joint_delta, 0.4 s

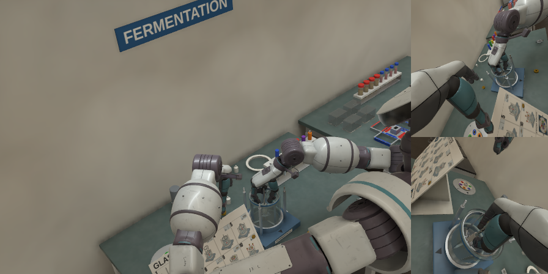R joints 52 33 -52 107 48 -66 5, 638 -2 149, 1 1 -100, 64 77 2, 13, tips 21 35 153, 23 82 155, 9 54 90. L joints 68 62 -53 119 76 -65 2, 609 211 328, 1 1 -100, -67 74 0, 119, tips 21 14 152, 30 -130 154, 6 -130 154. Torso joints 543. Base. Camera -360 892 1378, 70 -46 -55, -61 -79 -12

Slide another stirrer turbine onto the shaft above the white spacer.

R505501502506504492503501t500501500i500500500m500500503 B500500500
